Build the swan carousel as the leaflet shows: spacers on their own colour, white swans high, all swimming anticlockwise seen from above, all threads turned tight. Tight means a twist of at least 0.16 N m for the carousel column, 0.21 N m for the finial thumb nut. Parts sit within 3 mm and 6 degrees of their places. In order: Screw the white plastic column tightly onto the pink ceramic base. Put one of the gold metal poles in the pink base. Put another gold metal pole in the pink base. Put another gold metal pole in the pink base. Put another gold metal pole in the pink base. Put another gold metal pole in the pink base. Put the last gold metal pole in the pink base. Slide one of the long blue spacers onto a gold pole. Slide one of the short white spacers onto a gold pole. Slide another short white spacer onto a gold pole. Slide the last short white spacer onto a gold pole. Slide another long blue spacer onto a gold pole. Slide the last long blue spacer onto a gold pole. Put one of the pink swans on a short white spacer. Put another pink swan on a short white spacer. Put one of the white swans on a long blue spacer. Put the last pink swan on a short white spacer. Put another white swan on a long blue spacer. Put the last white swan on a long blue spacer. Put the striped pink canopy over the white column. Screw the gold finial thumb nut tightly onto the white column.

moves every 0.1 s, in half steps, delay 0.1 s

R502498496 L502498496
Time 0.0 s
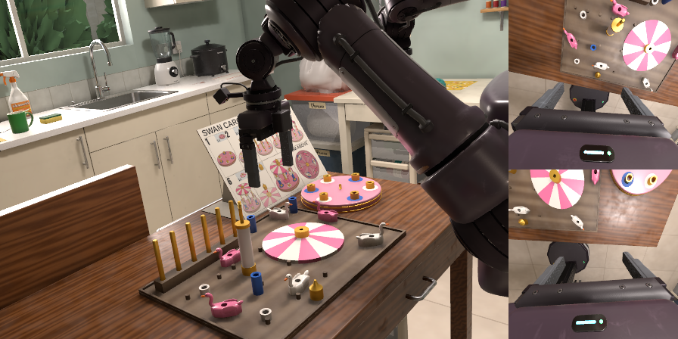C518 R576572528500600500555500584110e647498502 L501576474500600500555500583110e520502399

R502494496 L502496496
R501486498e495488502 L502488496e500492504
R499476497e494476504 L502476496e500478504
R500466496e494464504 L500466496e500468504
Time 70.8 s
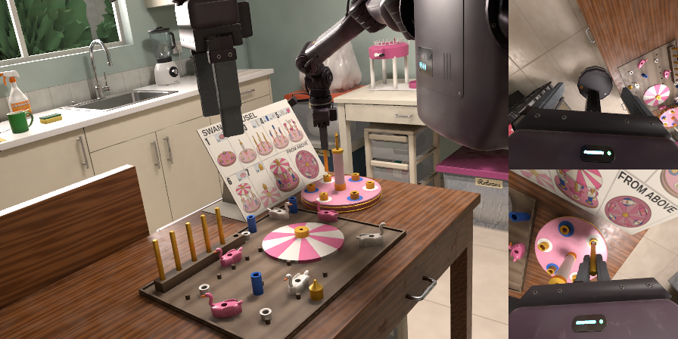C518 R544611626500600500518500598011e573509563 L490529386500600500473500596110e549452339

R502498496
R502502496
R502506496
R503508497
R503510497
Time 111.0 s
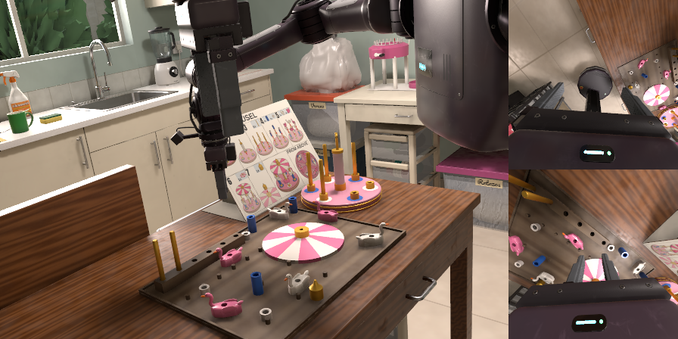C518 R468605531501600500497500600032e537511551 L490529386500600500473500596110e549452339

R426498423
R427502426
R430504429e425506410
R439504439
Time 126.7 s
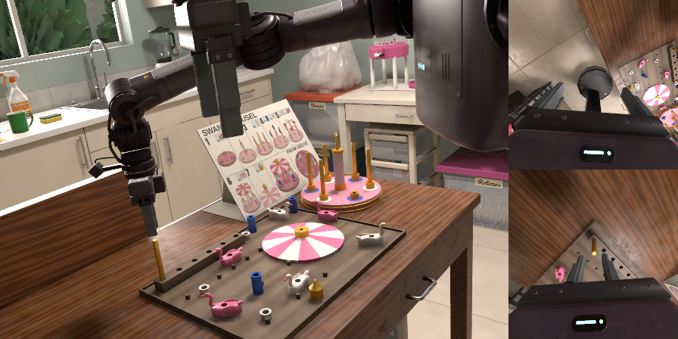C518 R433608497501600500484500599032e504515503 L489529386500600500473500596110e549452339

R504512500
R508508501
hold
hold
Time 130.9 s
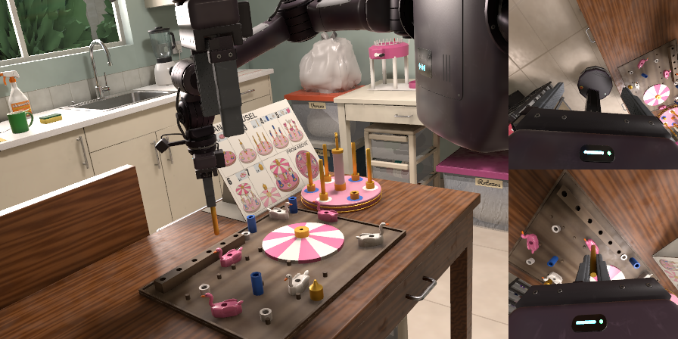C518 R466604520499600500484500599011e528508545 L490529386500600500473500596110e549452339

R584494557
R584494557
R586496558
R586498558
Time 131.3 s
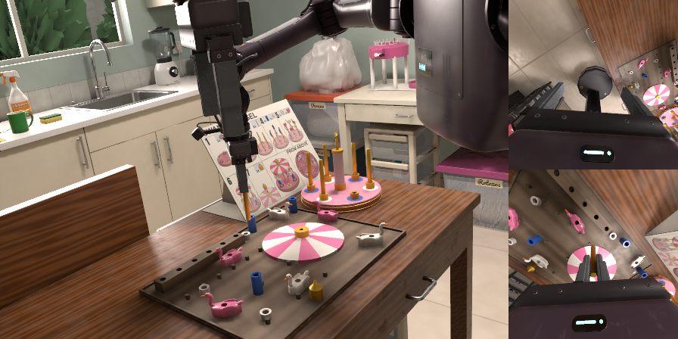C518 R485603534500600500484500599011e548508557 L490529386500600500474500596110e549452339

R584498557
R584500557
R584500557
R584500557
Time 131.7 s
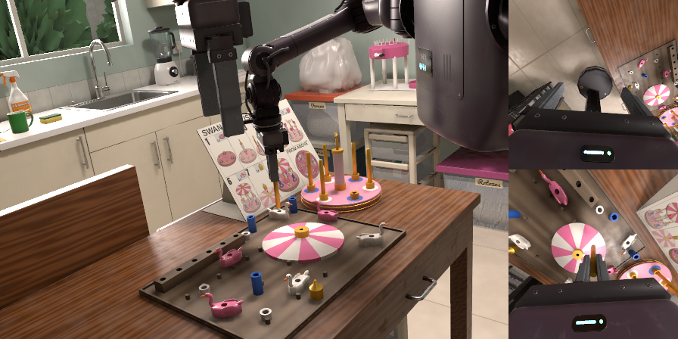C518 R504604547500600500484500599011e569510562 L490529386500600500473500596110e549452339

R586502558e587510495
R587504556e584508492
R585504555e572494489
R586504558e572486485
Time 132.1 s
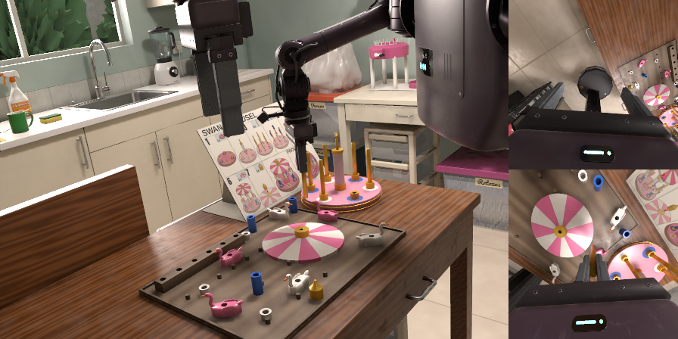C518 R525605562500600500484500599011e594510561 L490529386500600500473500596110e549452339

R584504557e567492480
R584504557e561494480
R583506556e553492477
R581508556e545492480
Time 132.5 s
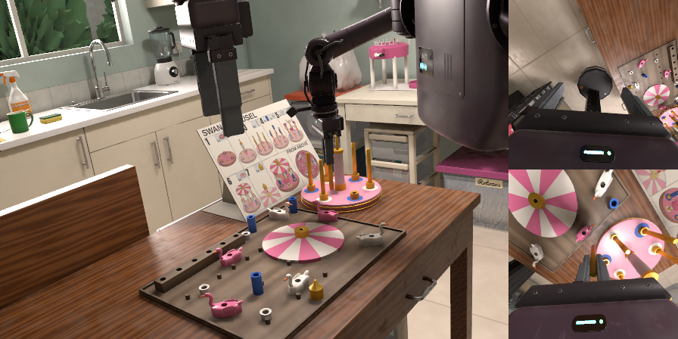C518 R542606573500600500484500599011e606509557 L490529386500600500473500596110e549452339

R571508547e536492482
R558508537e523492488
R537510524e509496495
R519510510e503502499
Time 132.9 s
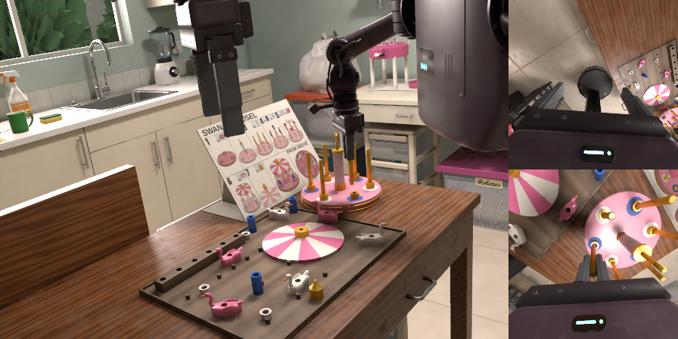C518 R556608583500600500484500599011e615507553 L490529386500600500474500596110e549452339

R507512503
R503512499
R501506498
hold
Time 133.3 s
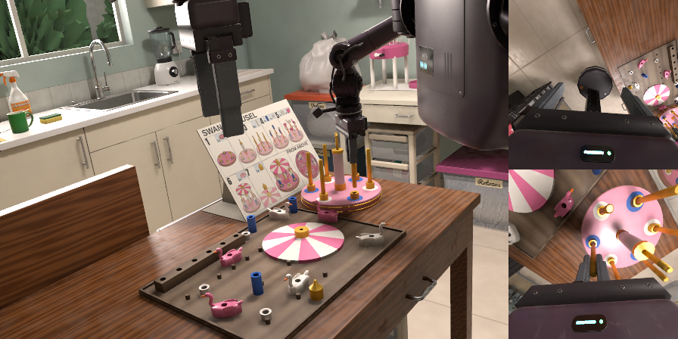C518 R557611584500600500484500599011e615507553 L490529386500600500473500596110e549452339

hold
hold
R502502496
R502508496
R501510498
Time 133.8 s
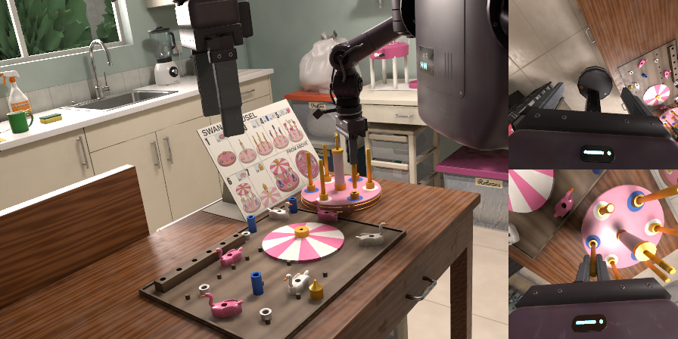C518 R557612584500600500484500599011e615508553 L490529386500600500473500596110e549452339

R501508498
R501508498
R501510498
R501508498
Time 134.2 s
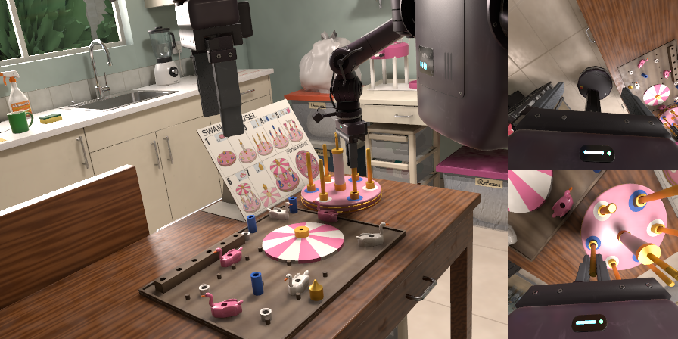C518 R557615584500600500484500599011e614508554 L490529386500600500473500596110e549452339

R503508499
R505510498
R505510498
R503508499501500498500
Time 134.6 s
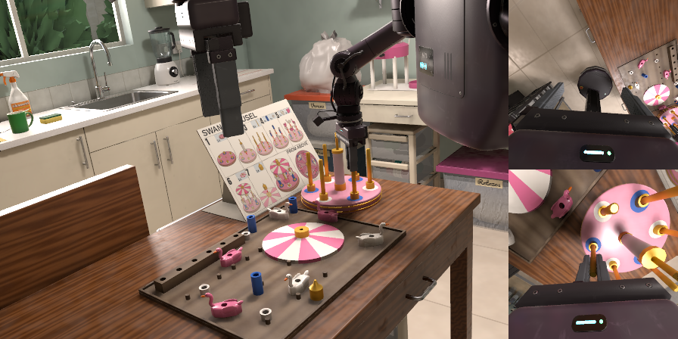C518 R557617584499600500484500599011e613509554 L490529386500600500473500596110e549452339

R504510500
R504508500
hold
hold
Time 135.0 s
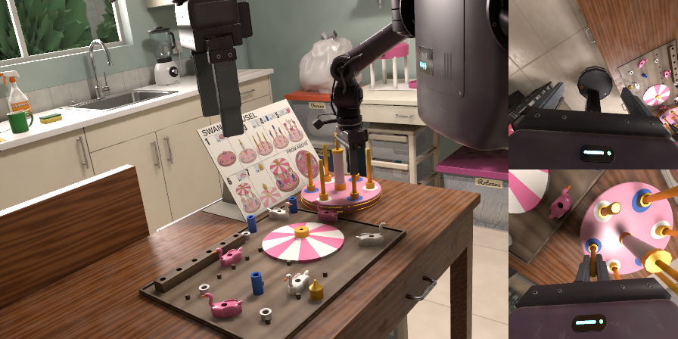C518 R557619584499600500484500599011e612509554 L490529386500600500473500596110e549452339

R505498498501500498526
hold
hold
R503498499
hold
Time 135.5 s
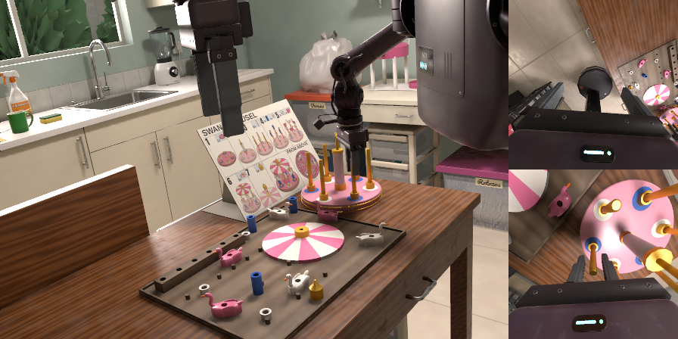C518 R557619584500600500484500599037e612509554 L490529386500600500474500596110e549452339

hold
hold
hold
R493488495500498500503
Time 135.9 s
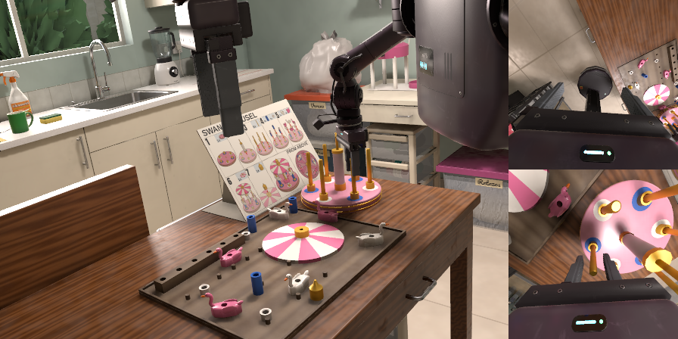C518 R557619584500600500484500599037e612509555 L490529386500600500474500596110e549452339

R482476490
R459470478500496500500e487502505
R439468464500492500500e476508511
R430472444500490500500
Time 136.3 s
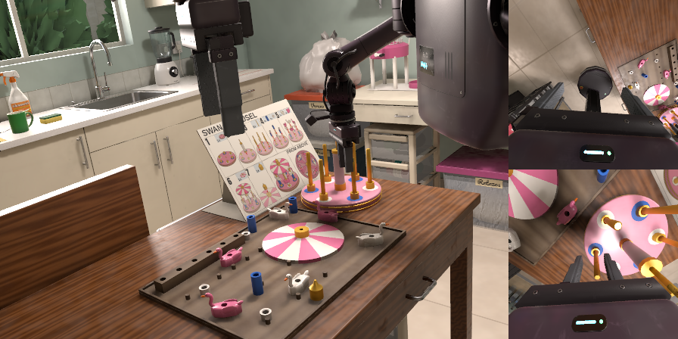C518 R550614581500600500481500598040e610509555 L490529386500600500473500596110e549452339

R428476428500488500500
R435482418500488500500
R444488411500488500500
R450494407500488500500e451510514
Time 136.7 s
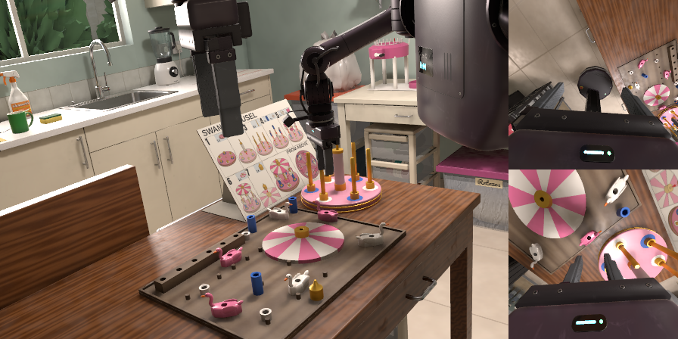C518 R535610565500600500473500596040e602509559 L489529386500600500473500596110e549452339

R453500406499488502500
R452506408499488502500
R453510406500488500500
R451512405500488500500
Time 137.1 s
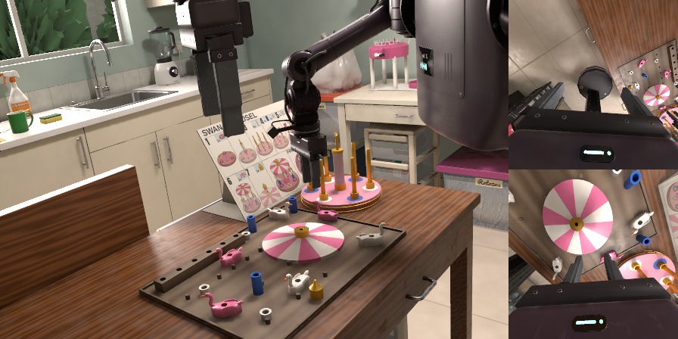C518 R523611544500600500464500593040e590510562 L490529386500600500473500596110e549452339

R452514404500488500500
R455516405500488500500
R453518406499488502500
R450518407499488502500
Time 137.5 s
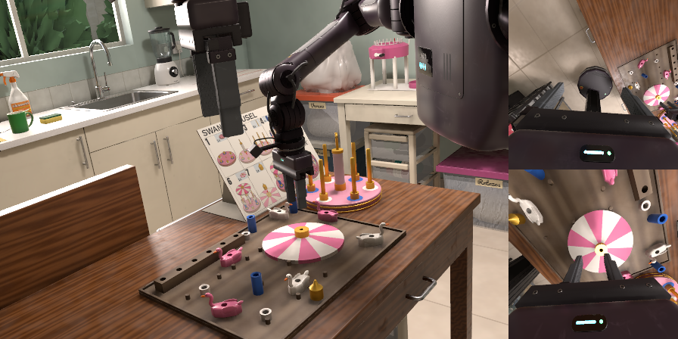C518 R512614523500600501455500589040e567510562 L489529386500600500473500596110e549452339

R449520409500488500500e384506462
R447522408498490499500e387508450
R446520408499490502500e395512441
R449520409499488502500e404514434
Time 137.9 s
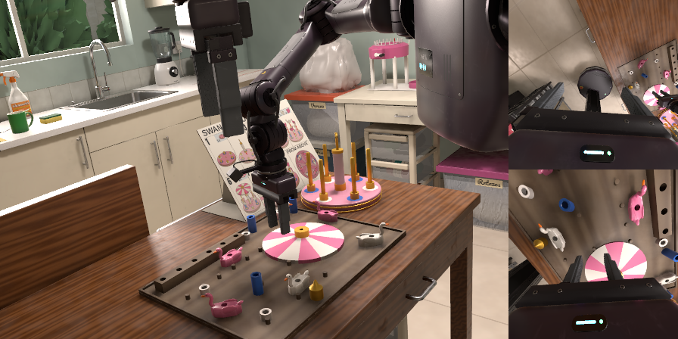C518 R500620503501600500448500585040e542512554 L490529386500600500474500596110e549452339

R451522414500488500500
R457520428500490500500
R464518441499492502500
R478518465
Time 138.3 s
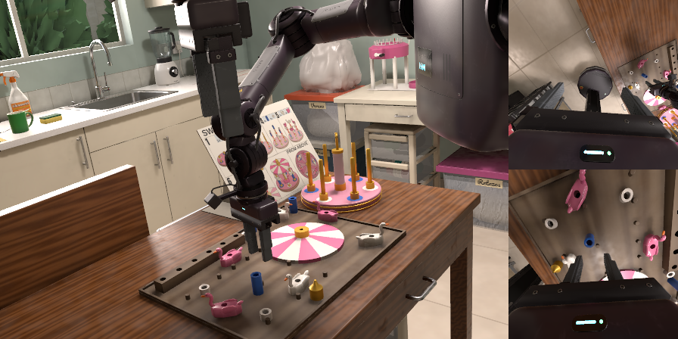C518 R489625486501600501441500581040e524516540 L489529386500600500473500596110e549452339

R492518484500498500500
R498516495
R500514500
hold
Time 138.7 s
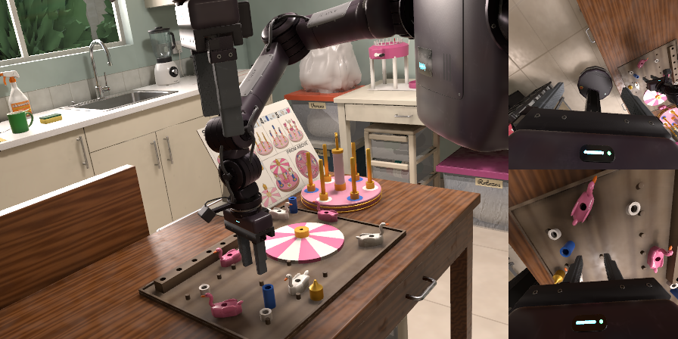C518 R486629482501600501440500580040e519518534 L490529386500600500473500596110e549452339

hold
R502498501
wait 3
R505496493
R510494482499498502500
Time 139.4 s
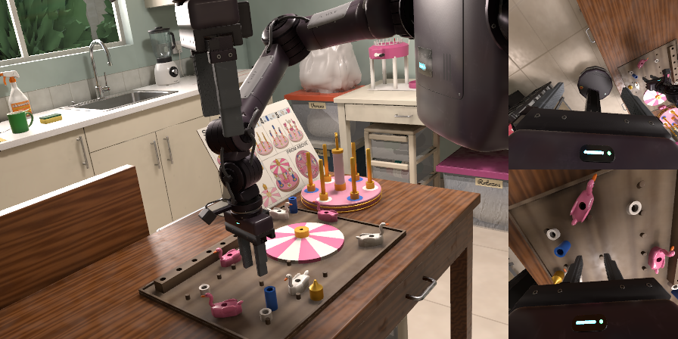C518 R486630483500600501440500580040e519519534 L490529386500600500473500596110e549452339

R517492464499494502500
R527490446500492500500e479502472
R529490443500492500500e475498466
R524494449500494500500
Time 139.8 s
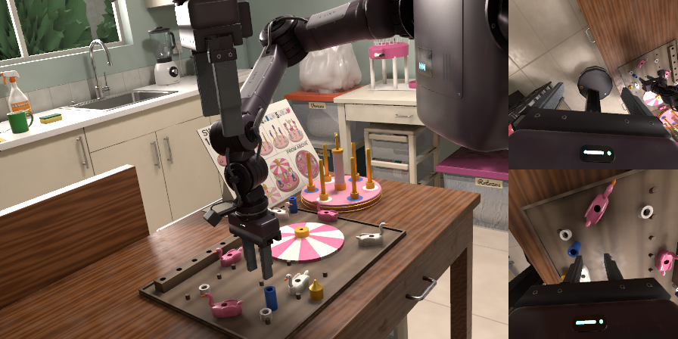C518 R490628475500600500437500577040e517519531 L490529386500600500473500596110e549452339

R517498466500496500500
R510500482
R504506495
R503512499
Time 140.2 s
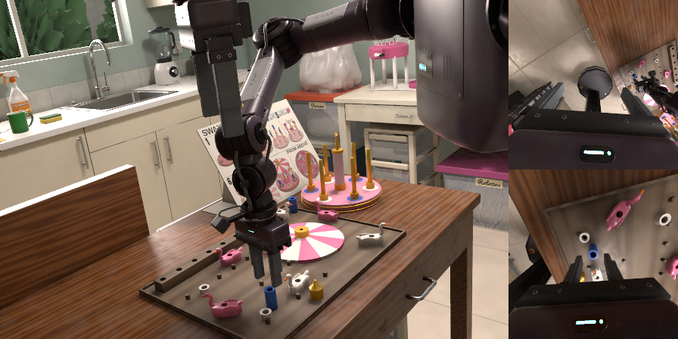C518 R493628467500600500434500575040e514520527 L490529386500600500473500596110e549452339

hold
hold
R502498501
hold
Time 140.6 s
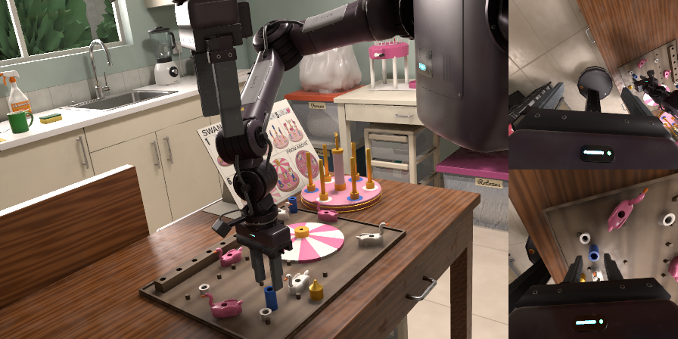C518 R493629467500600500434500575040e514521526 L490529386500600500473500596110e549452339

hold
hold
R502500501
hold
hold
R502498501
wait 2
R502508501
R502518501
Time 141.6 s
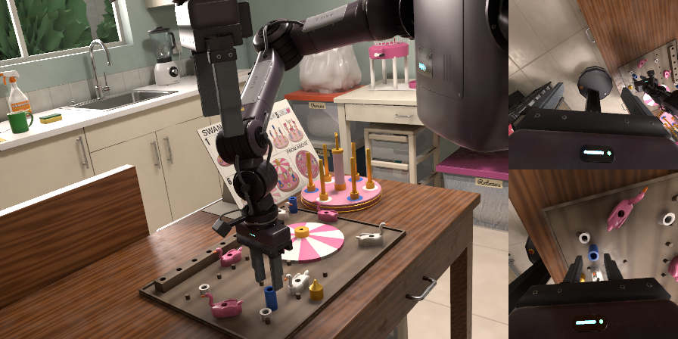C518 R493630467500600500434500575040e514521526 L490529386500600500473500596110e549452339

R502530501
R502536501
R502528501
R503514499
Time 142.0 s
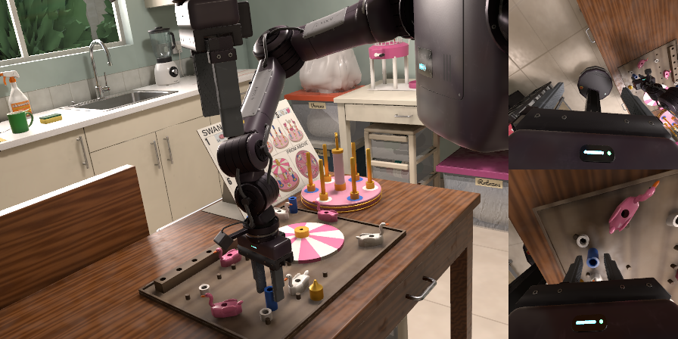C518 R493637468500600500434500575040e514524525 L490529386500600500473500596110e549452339

hold
R502500501
hold
hold
R503498499500500500460
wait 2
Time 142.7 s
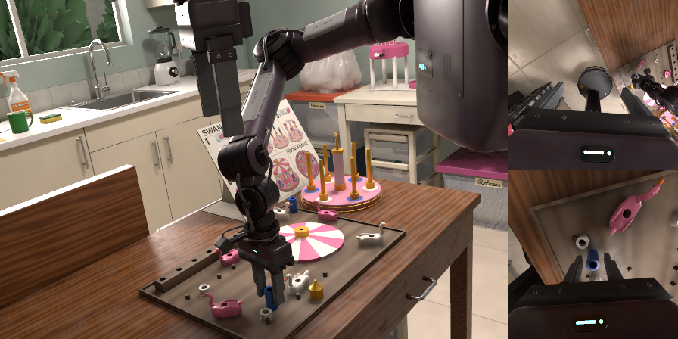C518 R493638467500600500434500575040e514525524 L490529386500600500474500596110e549452339

hold
hold
hold
hold
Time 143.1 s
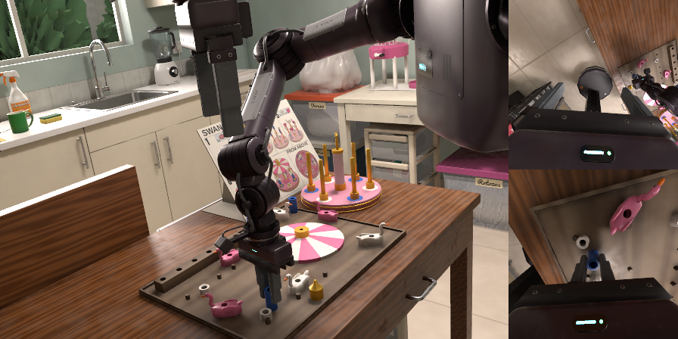C518 R493638467500600500434500575022e514525524 L490529386500600500473500596110e549452339

hold
R502486501
R502470501
R502452501
R505438504e501466513
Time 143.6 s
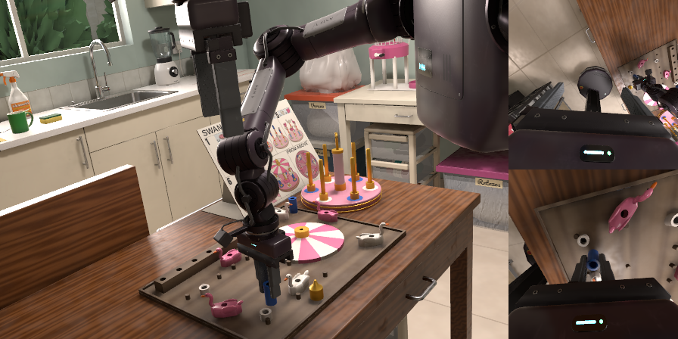C518 R493633467500600500434500575022e514524525 L490529386500600500473500596110e549452339

R513432521500498500500e510456528
R522434540e524458545
R536444565501496498500e546470565
R545456584501494498500e566474580
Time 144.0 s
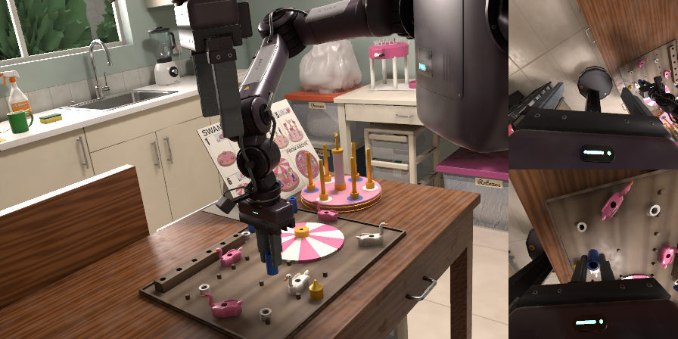C518 R497619474499600500433500574022e518515533 L490529386500600500473500596110e549452339

R550464593500494500500e581478580
R554468594500494500500e594484575
R554472594501492498500e602488567
R552474593501492498500e610492557
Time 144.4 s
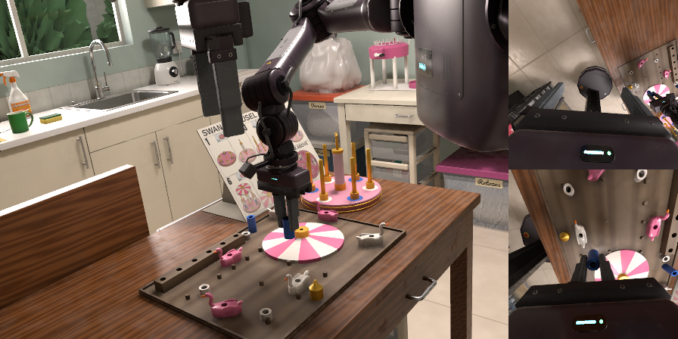C518 R508611494500600499429500571022e537510551 L490529386500600500474500596110e549452339

R553476592502494501500e621498547
R553476592502494501500
R552476593501494498500
R553478592501494498500
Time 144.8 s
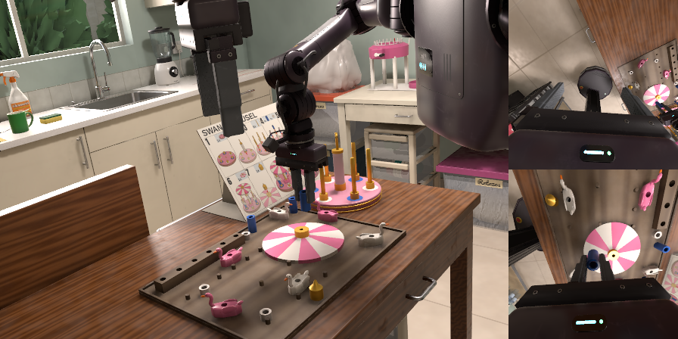C518 R519606515500600500426500567022e565510562 L490529386500600500473500596110e549452339

R553480592502494501500
R553482592500494500500e607488489
R553482592500494500500e588464483 Le495500502
R552484593502494501500e572454478
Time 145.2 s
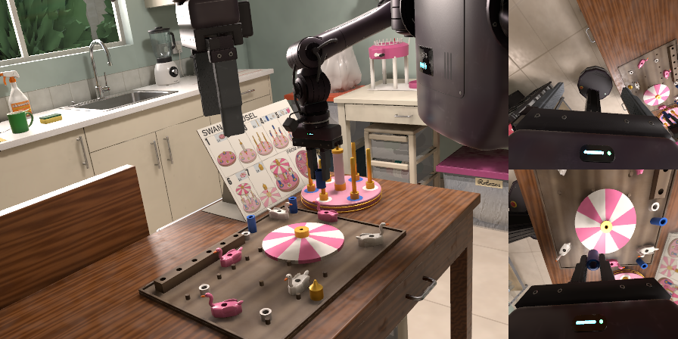C518 R531602536500600499423501563022e593510561 L490529386500600500473500596110e549452339

R552484593503494499500e561460478
R550484593502494501500e556476476
R551486591500494500500e546484478
R554488592500494500500e539486480
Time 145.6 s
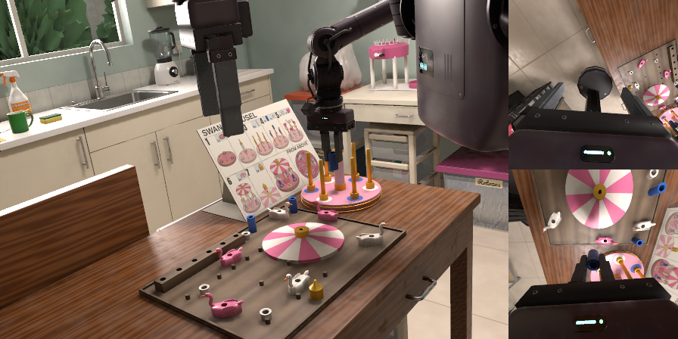C518 R542599557500600500420500560022e609501556 L490529386500600500474500596110e549452339

R553490592502494501500e524484484
R550494586503494499500e513486490
R543494572500494500500e504492495
R532496557500496500500e503498499
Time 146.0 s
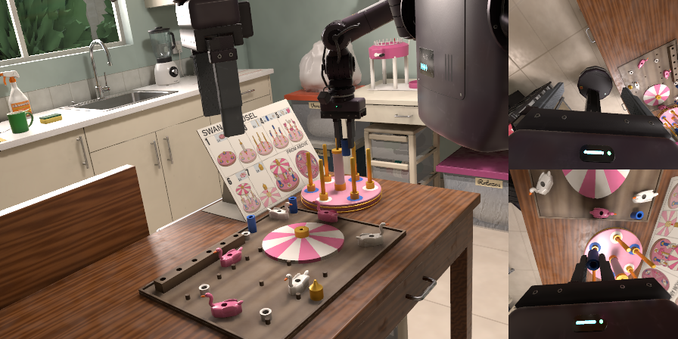C518 R553597577500600500417500556022e615498552 L490529386500600500474500596110e549453339

R522500535
R513506516502498501500
R505510504
R503510499
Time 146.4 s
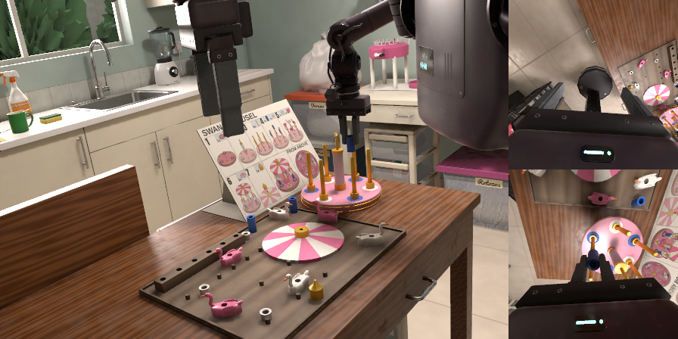C518 R557598584500600500416500554022e616498552 L490529386500600500474500596110e549452339

R502506496
hold
hold
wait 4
R502498496
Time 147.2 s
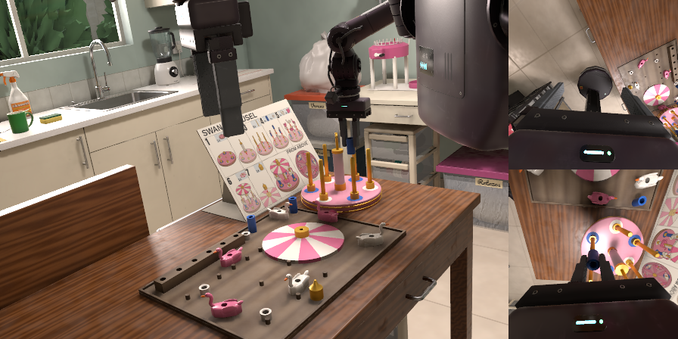C518 R557599584500600500416500554022e615498552 L490529386500600500473500596110e549452339

hold
hold
hold
R503504499
R504512500
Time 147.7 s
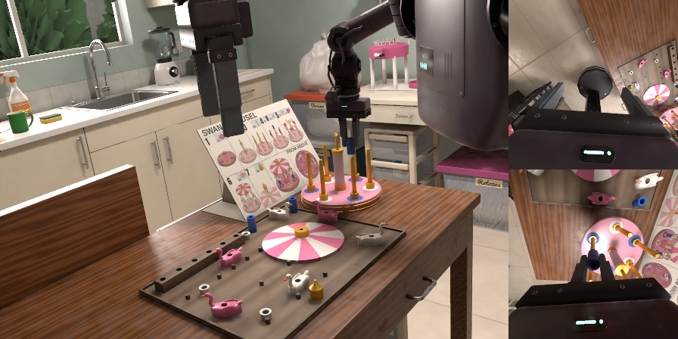C518 R557599584500600500416500554022e615498552 L490529386500600500473500596110e549452339

R503518499
R503518497
R502518496
R501522498
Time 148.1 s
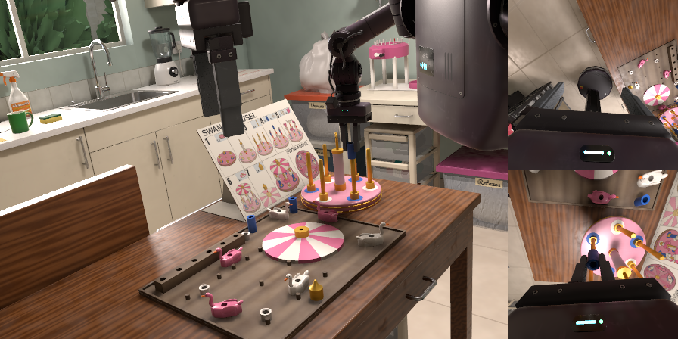C518 R557603584500600500416500554022e614499552 L490529386500600500473500596110e549452339

R503530499
R503540499
R501550498500500500500e482520512
R503554499
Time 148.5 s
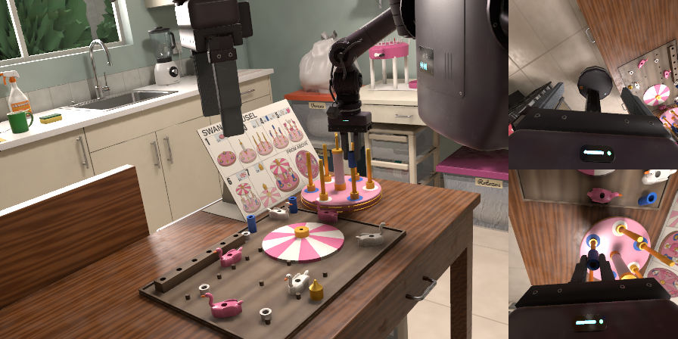C518 R557610584500600500416500554022e612500554 L490529386500600500474500596110e549452339

R503554499
R503550499
R501542498
R502532496
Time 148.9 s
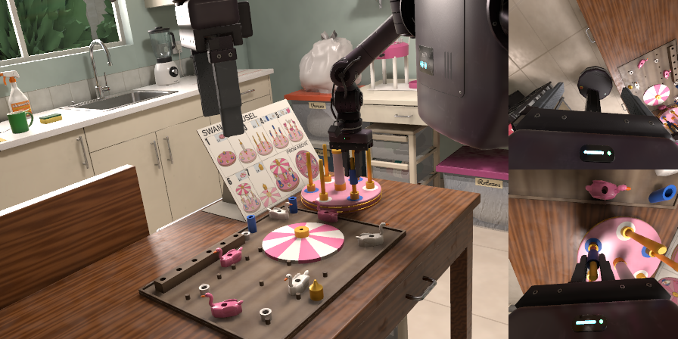C518 R557623584500600499416500554022e606504557 L490529386500600500473500596110e549452339

R502518496
R503508499
R503502499
hold
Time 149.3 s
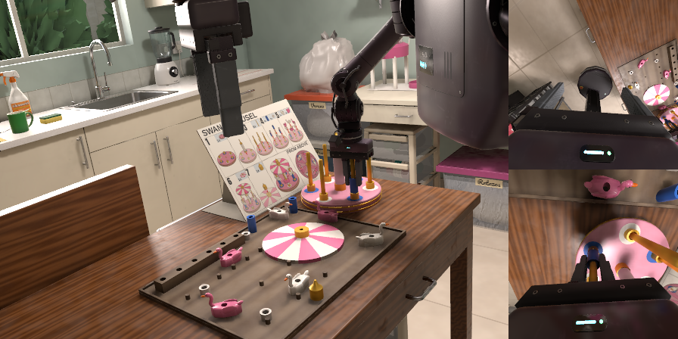C518 R557628584500600500416500554022e603506558 L490529386500600500473500596110e549452339

hold
R501498498500500500518
hold
R503498499
hold
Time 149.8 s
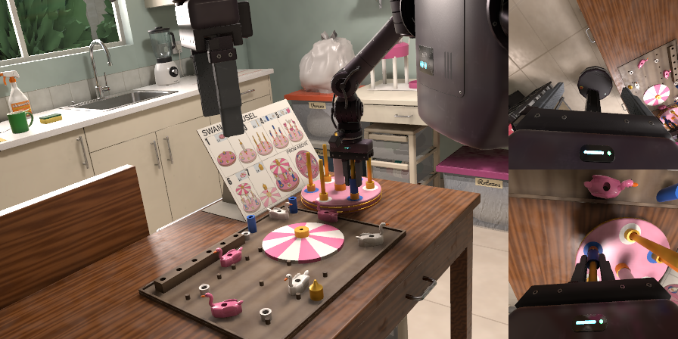C518 R557628584500600500416500554022e603506558 L490529386500600500473500596110e549452339

hold
hold
hold
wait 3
R501482498
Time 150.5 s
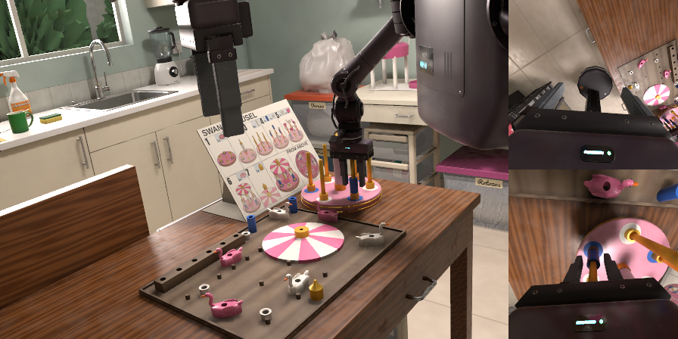C518 R557628584500600500416500554040e603506558 L490529386500600500473500596110e549452339

R499464493e521496491
R492462477
R483464458500498500500
R470470437500496500500
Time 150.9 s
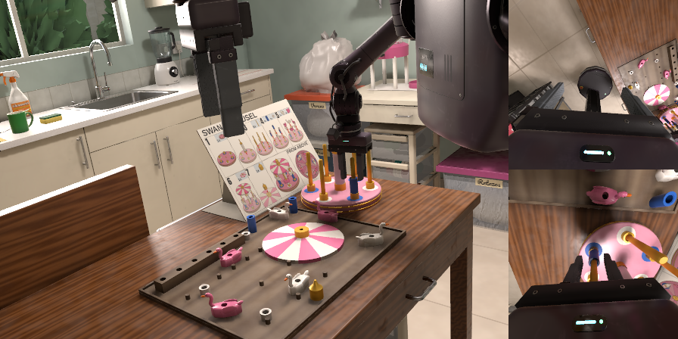C518 R555622581500600500416500554040e607505557 L490529386500600500474500596110e549453339

R459478418500496500500
R454484409500496500500
R453488406500496500500e471514512
R453492406500496500500e463518515
